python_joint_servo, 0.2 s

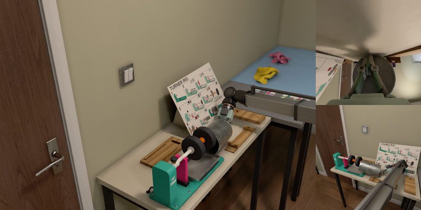R joints 11 83 243 243 50 -101 72, 947 6 23, -12 78 -61, -99 -15 0, 0. Torso joints 583. Camera 296 1297 915, 56 -70 -45, -79 -61 -5
arm.servo_j([0.184, 1.453, 0.243, 0.243, 0.866, -1.756, 1.265])
arm.gripper.move(0.000)
torso.move(0.583)

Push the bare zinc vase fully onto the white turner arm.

arm.servo_j([0.178, 1.453, 0.244, 0.244, 0.864, -1.761, 1.262])
